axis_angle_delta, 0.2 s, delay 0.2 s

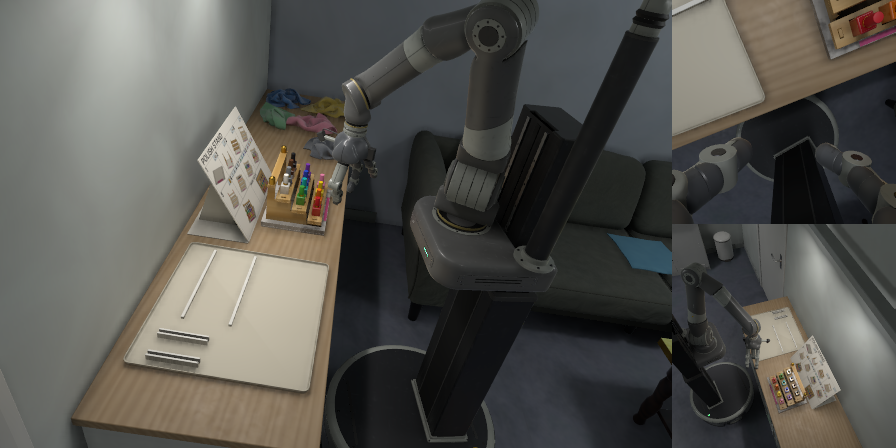R 329 -177 1030, 0 -1 -100, -58 -82 1, 55, tips 0 -40 175, 30 124 157, 0 38 178, -30 124 157. Base. Camera 558 920 1687, -16 -81 -57, -99 10 13

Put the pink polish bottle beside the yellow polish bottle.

position: -0.1 2.7 0.5; rotation: 0.93 0.33 0.16 0.3; gripper: 5.6; thumb: 0.0 -0.1 0.0; index: 0.0 0.0 0.0; middle: 0.0 0.0 0.0; ring: 0.0 0.0 0.0
base: 0.0 0.0 0.0
